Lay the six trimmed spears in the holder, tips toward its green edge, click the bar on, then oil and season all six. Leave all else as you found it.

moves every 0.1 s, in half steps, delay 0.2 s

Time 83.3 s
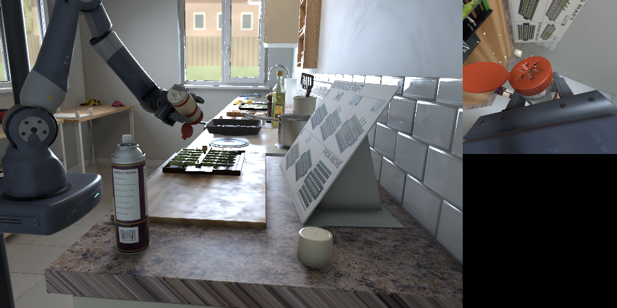C513 R476527472564504423556429543052e401454488

R511500505449504542500
R508500502463504529500
R504492498477502519500
R503454480
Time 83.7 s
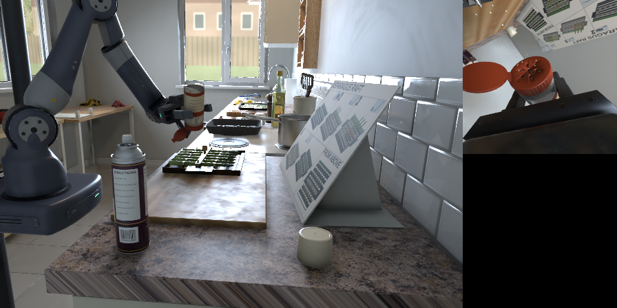C513 R479528474564492423575483564052e408459493

R499428467499500502500
R486484480500500500500
R477548500
R487512494
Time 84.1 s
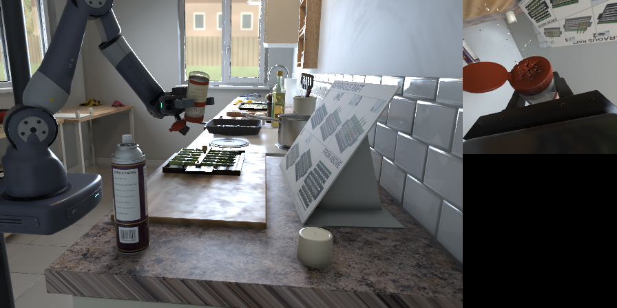C513 R480520471564490424576496564052e404455488

R497450477
R490486485
R481548507
R495512511
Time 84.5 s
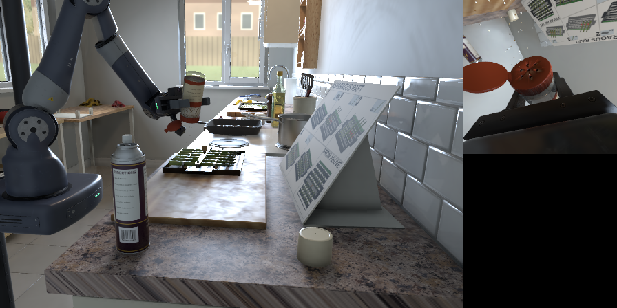C513 R478519469564489424576496564052e403454487

R509450501
R500486512
R492548533
R501510526
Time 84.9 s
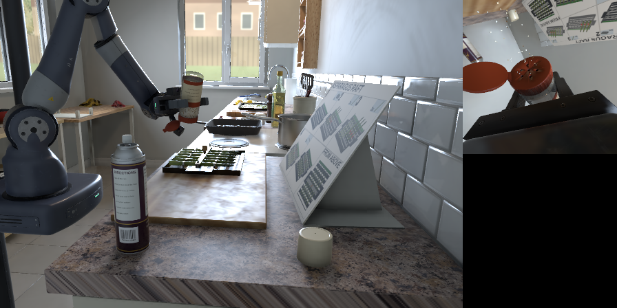C513 R477520470564489424577496564052e403454487

R510450506
R502486513
R492548533
R501510526
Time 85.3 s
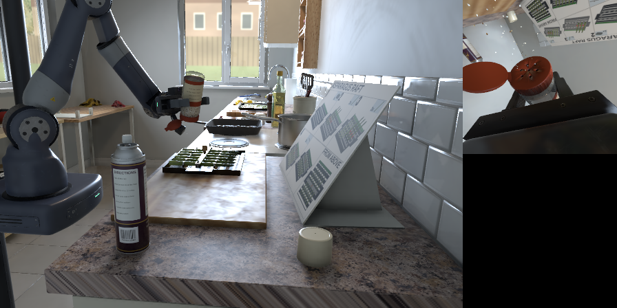C513 R477520474564489424577496564052e403455490

R511448505
R501486510
R492548533
R501510526
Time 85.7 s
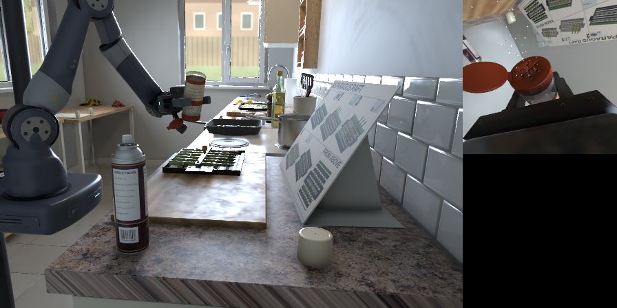C513 R478519479564489424577496564052e403456492

R510450506
R500484512
R492546533
R501512526
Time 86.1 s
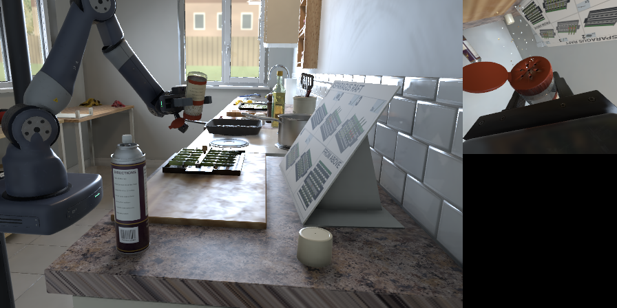C513 R478520484564489424577496564052e404457494

R510450506
R503486511
R492548533
R501512526
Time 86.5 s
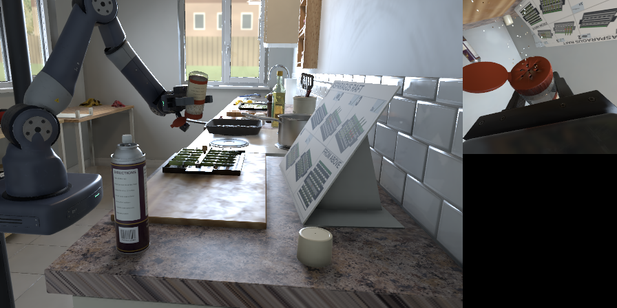C513 R479520489564489424577497564052e404458497

R509448505
R501486510
R492548533
R501510526
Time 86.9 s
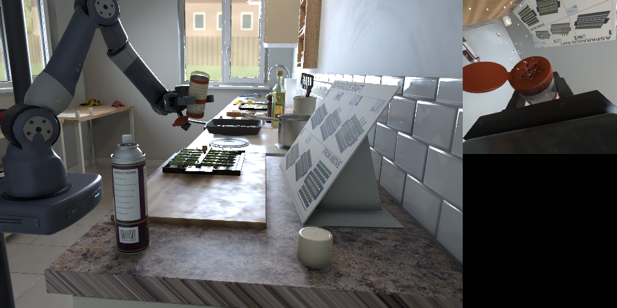C513 R479519493564489424576496564052e405460499

R510448506
R501484510
R493548531
R501512526
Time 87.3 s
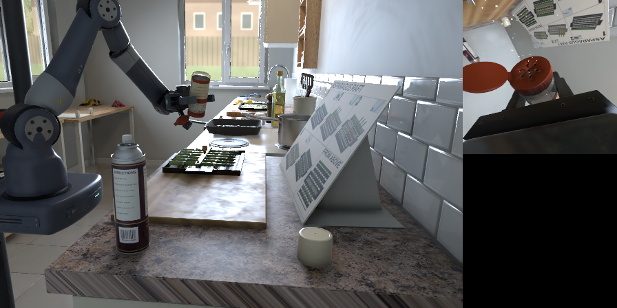C513 R480519498564489424577496564052e405461502

R510450506
R501486510
R492548533
R499512528
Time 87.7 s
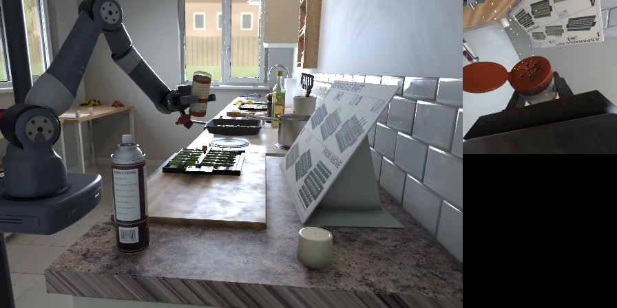C513 R480520503564489424576496564052e406463504

R509448505
R501484510
R497548528
R528512512
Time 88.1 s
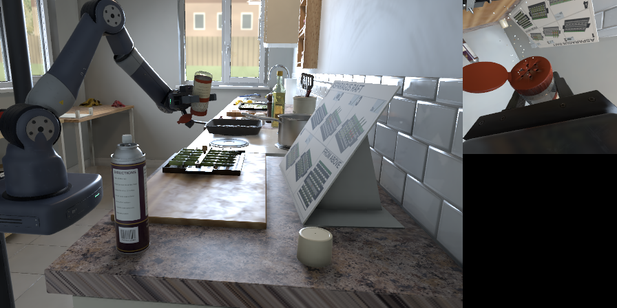C513 R480519507564489424576496564052e406464507

R561450476
R566484477
R555546498
R550510498
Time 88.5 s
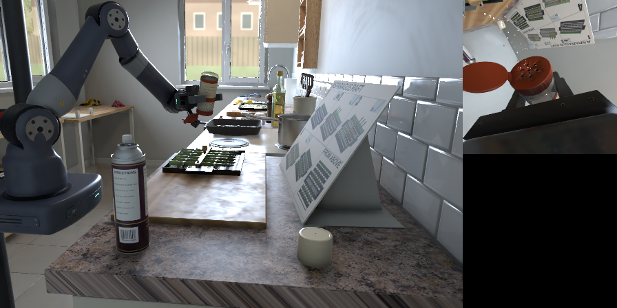C513 R487520509563489423577496564052e410466508

R545448483
R529484494
R518552516
R507554519
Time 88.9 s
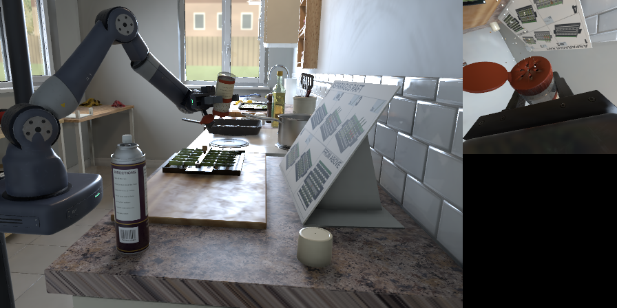C513 R498520508564489424577496564052e416470508

hold
R498498496
hold
hold
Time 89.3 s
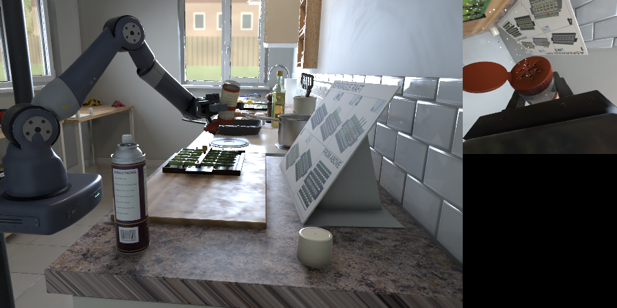C513 R501528510564489424576496564052e420476512

R505452477
R509422459
R498480468
R487548490
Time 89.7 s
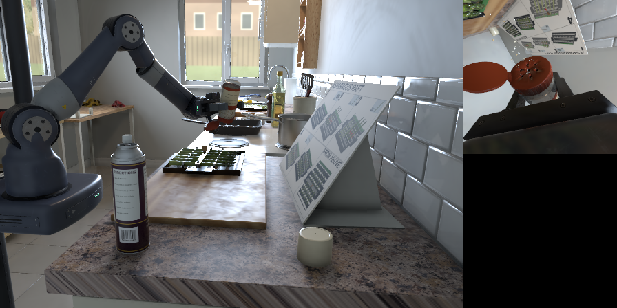C513 R502524509564489424576497565052e419474510

R493512484
R504448463
R497484470
R487548490
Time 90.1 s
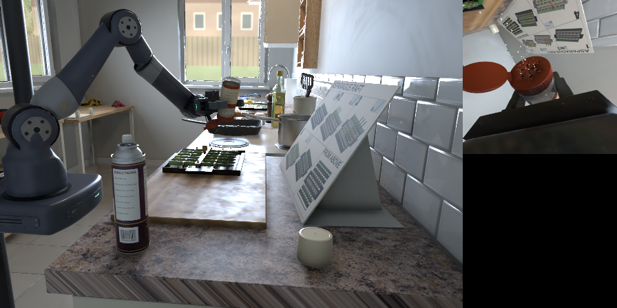C513 R501524504564489424576497565052e418471507

R496512484
R506448464
R495484469
R486548492
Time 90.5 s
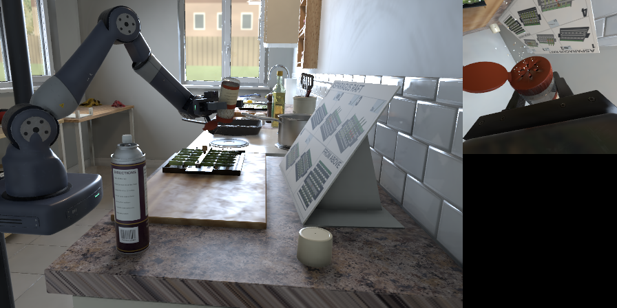C513 R501524499564489424576497565052e418470504

R495512485
R504450463
R495484469
R487546490
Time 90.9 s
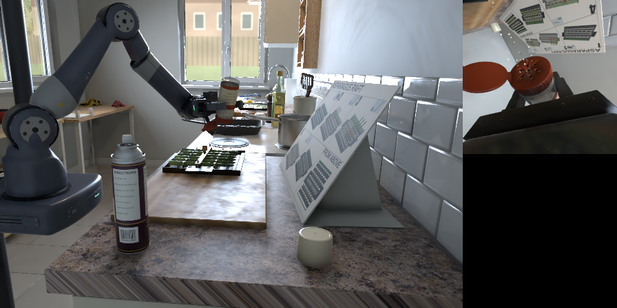C513 R501524495564489424576497565052e418468502

R496510484
R506450464
R496486472
R486548492
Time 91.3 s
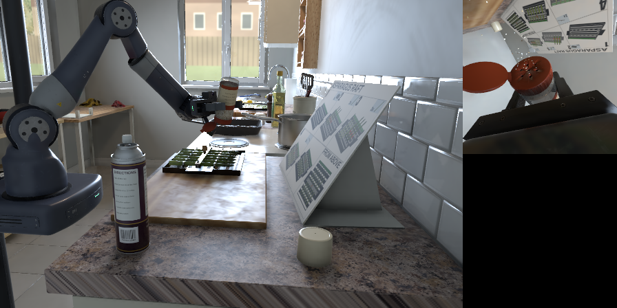C513 R500523490564489424576497565052e417467499

R496512484
R504450463
R495484469
R487546490
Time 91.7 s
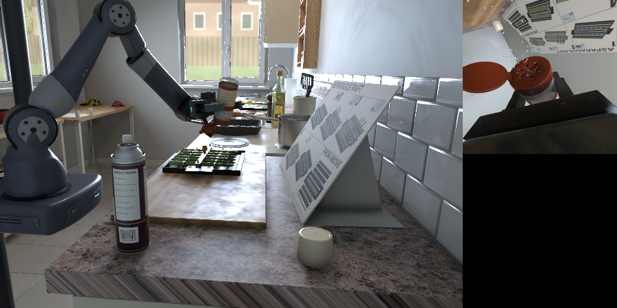C513 R500524485564489424576497565052e417466497

R496510484
R505450465
R497486470
R486548492
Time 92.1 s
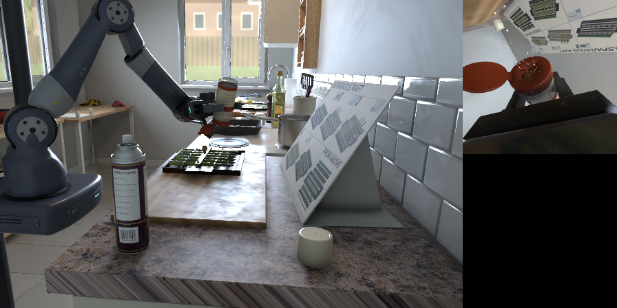C513 R499524480564489424576497565052e417464495

R496512484
R506448464
R495484469
R485546491
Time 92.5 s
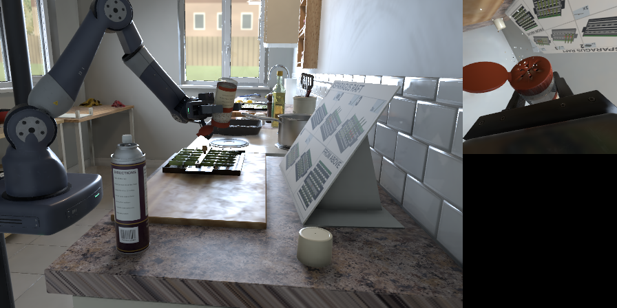C513 R499524476564489424576497565052e417463493

R496510484
R506450464
R497486470
R485548493
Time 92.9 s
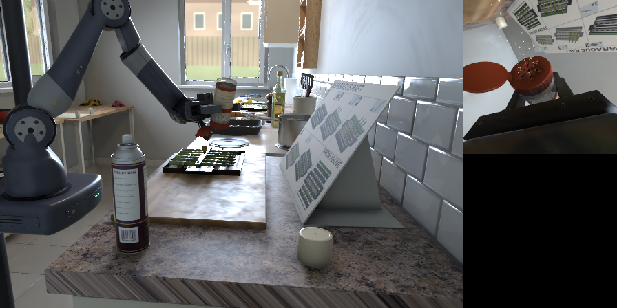C513 R498524471564489424576497565052e416462490

R489512498
R494448491
R482486506
R473556526503500499500
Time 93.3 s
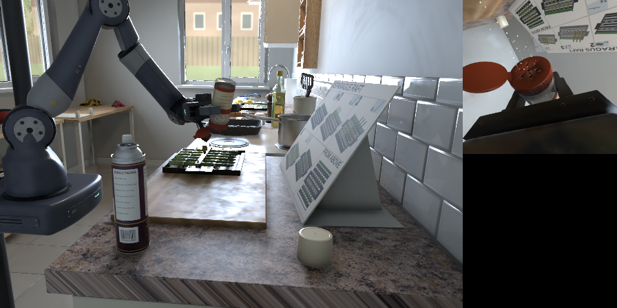C513 R497524468564489424576497565052e416461488

R477556526511500490500
R483516513525498478500
R479498511546496463500
R473494514561496450500
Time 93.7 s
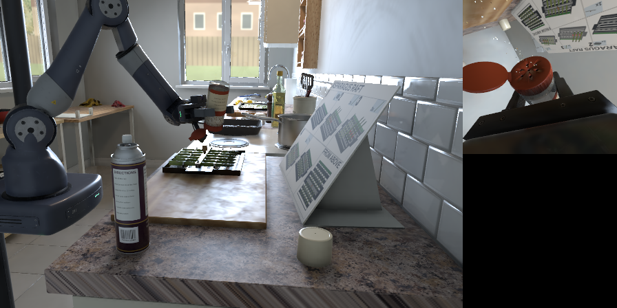C513 R493528471564490423576492564052e416462491

R469494516570498442500
R468496518575500438500
R471498517575504435500
R475498515576508434500
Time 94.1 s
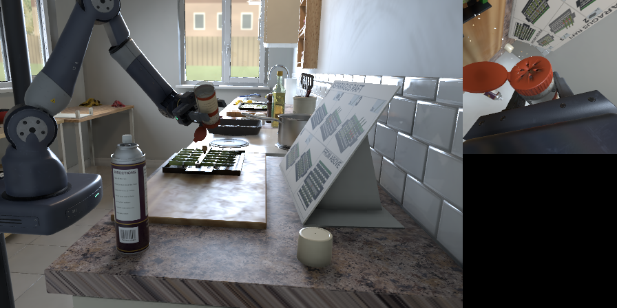C513 R488527474564501423562441551052e409458491

R484500511573510430500
R490504508569512429500
R493506508569514429500
R493504508567514433500
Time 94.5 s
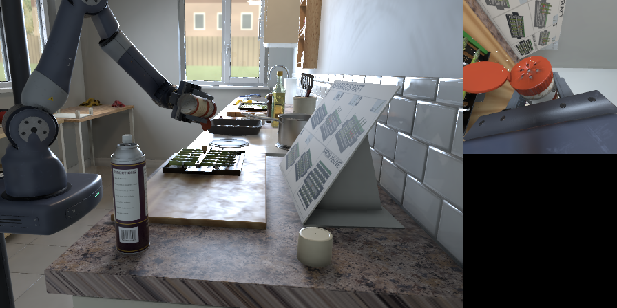C513 R483527478563513424522402502052e403455489

R494504506559514442500
R495504504548512452500
R496502502531508468500
R497500501520506479500
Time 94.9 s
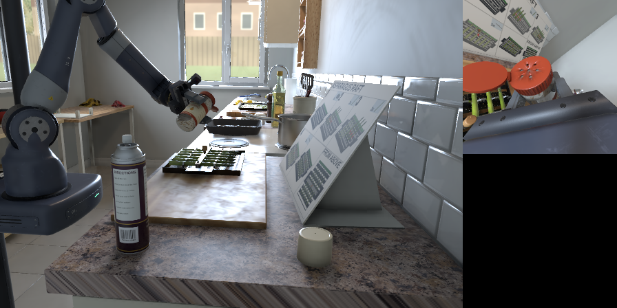C513 R482529480563519424472415455052e401454489

R497498501511504490500
R498498499
hold
hold
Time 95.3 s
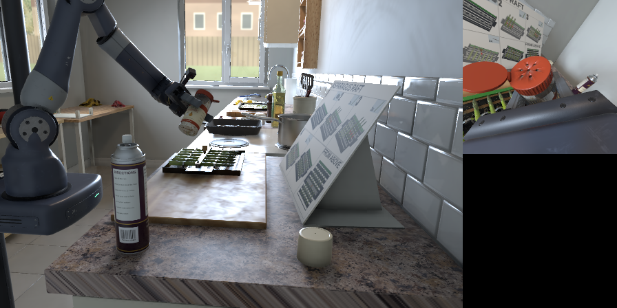C513 R481529481562521425455431444052e400454489

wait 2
R498500496
hold
R498498496501500498500
hold
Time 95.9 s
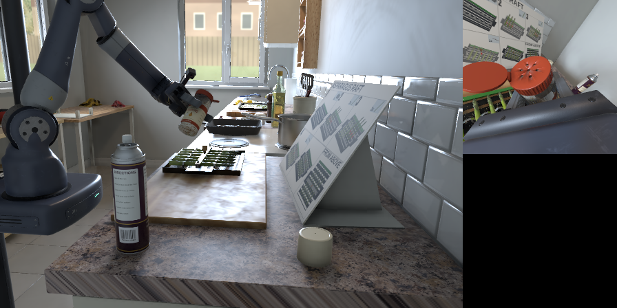C513 R481529481562521425456430444052e400454489

hold
R501502475504506498500
R502504447509514494500
R504508413514526488500
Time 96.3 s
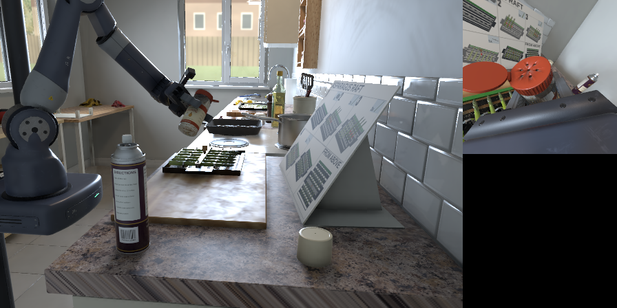C513 R481529480562521425455431443052e400454488

R504512385519536481500
R504516367521540477500
R504516362521542477500
R504516359519544476500
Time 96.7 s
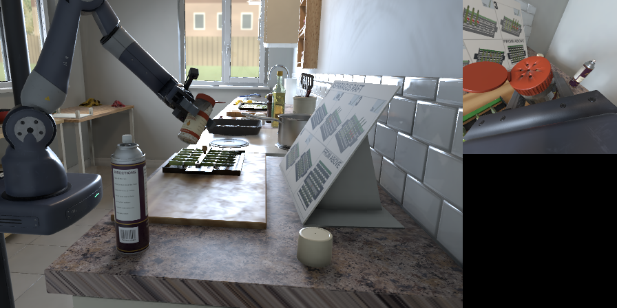C513 R482532460547525415436444448052e404454484

R504516362518546474500
R503514364517546473500
R503516364514546473500
R502516366510544471500
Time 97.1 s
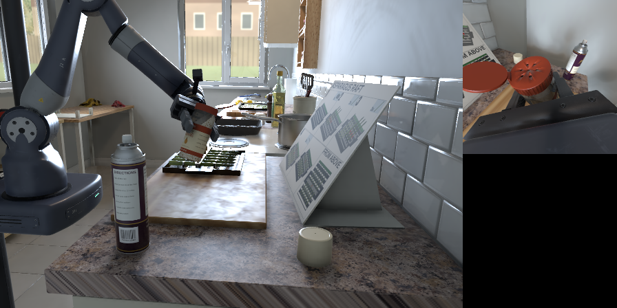C513 R484536429522531408412465467052e412456474

R504516367509544470500
R502516366508544472500
R500520369507542474500
R494530372503532480500
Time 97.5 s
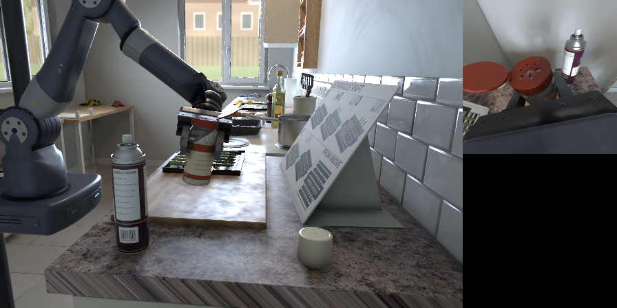C513 R485540400497537407401487498052e422462461

R487540380500520488500
R484552399500508493500
R485554428
R491546462
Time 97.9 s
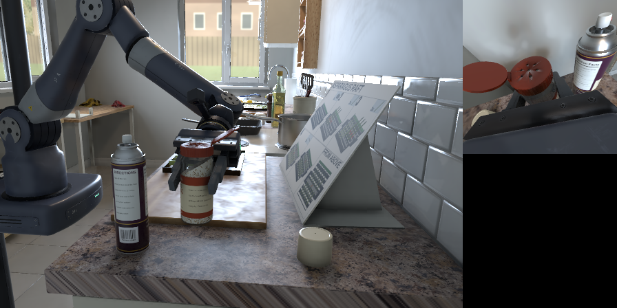C513 R484548372482540410402499520052e431470447

R497534486
R500520500
hold
hold
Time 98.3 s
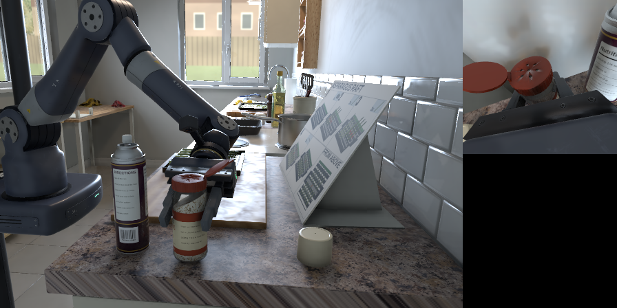C513 R483557365482540410402500519052e434476440

R499502502500500500521
hold
hold
hold
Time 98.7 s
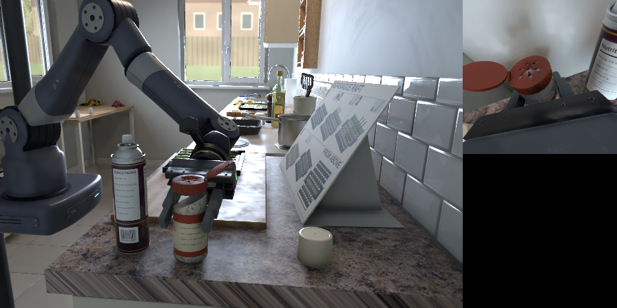C513 R483558365482540410402500519059e434477440

hold
hold
R498498503
R501490517
R504482535
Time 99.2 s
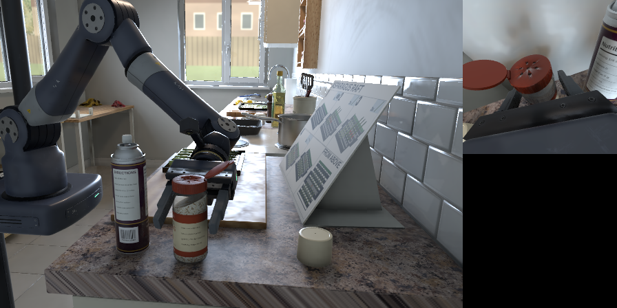C513 R483558365482540410402500519073e435477440

R509472555
R514462569501500498536
R514452577
R513442576
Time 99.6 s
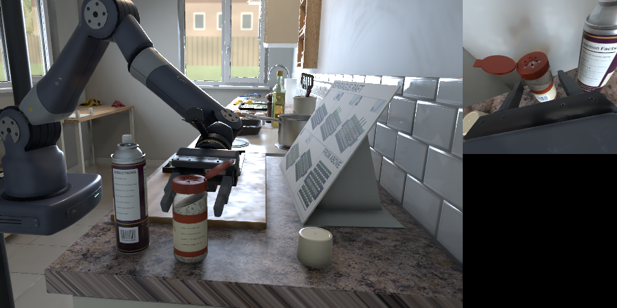C513 R485553374483540410402500519073e434474444

R510442565
R508446552
R506460536
R503476523
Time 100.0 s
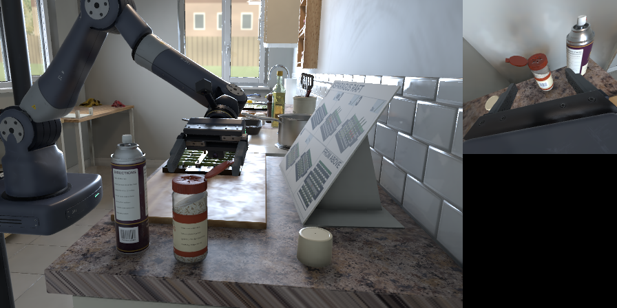C513 R487541390483541410402500519106e430469453

R501490510
R499496502
hold
hold
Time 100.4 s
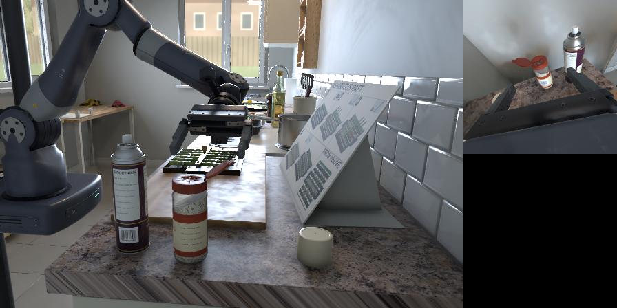C513 R489537394483541410402500519109e428467456

hold
hold
hold
hold
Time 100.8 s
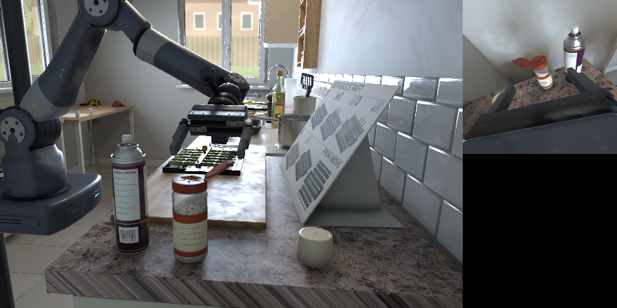C513 R488537394483541410402500519109e428467456

hold
hold
